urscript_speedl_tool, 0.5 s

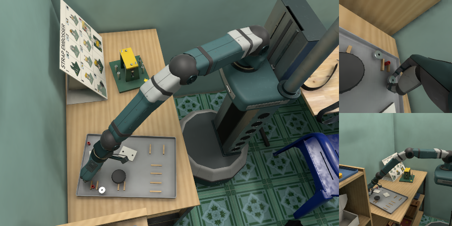R -239 1059 297, -21 97 16, -60 0 -80, 11, tips 16 28 124, 16 63 125, 7 44 68. Base. Camera 1083, 7 87 49, 100 -8 0

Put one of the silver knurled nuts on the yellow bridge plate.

speedl(in_tool([-0.045, -0.082, -0.049, 0.02, 0.00, 0.07]), a=5)
rq_move(255)
set_thumb([0.000, 0.000, 0.000])
set_index([0.000, 0.000, 0.000])
set_middle([0.000, 0.000, -0.006])
set_base([0.000, 0.000, 0.000])
